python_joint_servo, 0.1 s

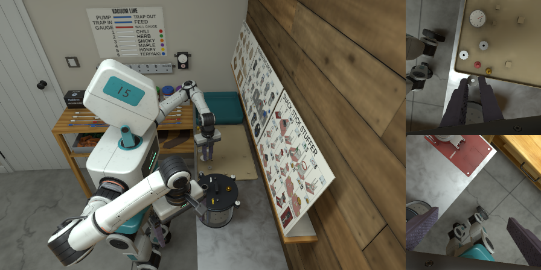R joints 162 50 -126 88 -49 115 -101, 359 -338 1295, 0 0 -100, -72 -70 0, 128. L joints 109 56 -98 124 -77 91 8, 364 221 1027, 0 1 -100, 86 52 1, 20. Torso joints 393. Base. Camera 481 -702 1997, -11 75 -66, 99 15 -1
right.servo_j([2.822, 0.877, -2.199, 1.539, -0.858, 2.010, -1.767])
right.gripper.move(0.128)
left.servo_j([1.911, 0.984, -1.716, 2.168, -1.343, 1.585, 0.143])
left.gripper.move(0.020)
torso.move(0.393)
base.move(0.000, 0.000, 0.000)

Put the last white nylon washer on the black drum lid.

right.servo_j([2.821, 0.880, -2.200, 1.543, -0.858, 2.008, -1.766])
left.servo_j([1.979, 0.854, -1.681, 2.130, -1.239, 1.600, 0.237])
left.gripper.move(0.000)
torso.move(0.394)
